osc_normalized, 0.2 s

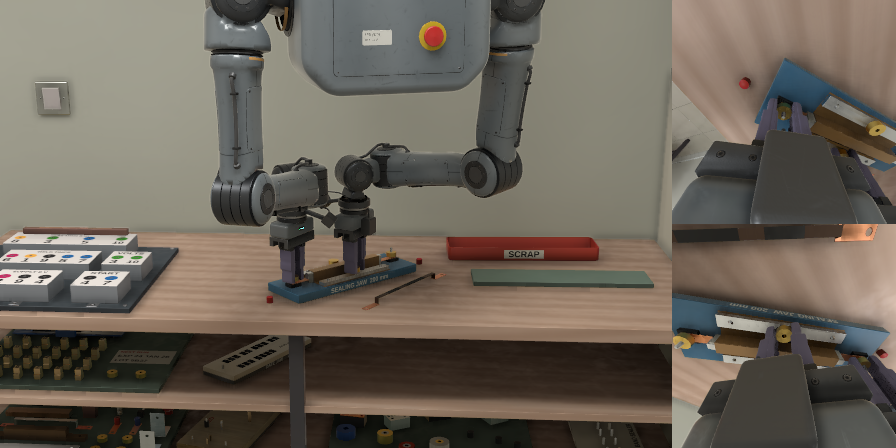R 334 -32 47, 0 0 -100, -72 70 0, 22. L 308 111 46, 0 0 -100, 67 -74 0, 20. Base. Camera -1661 489 713, 94 -23 -27, -24 -97 -1

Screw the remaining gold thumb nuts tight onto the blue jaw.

[-0.001, 0.000, 0.000, 0.006, -0.016, -0.656, 0.99, 0.000, 0.000, 0.000, -0.001, 0.000, -0.660, 1.00, 0.000, 0.000, 0.000]
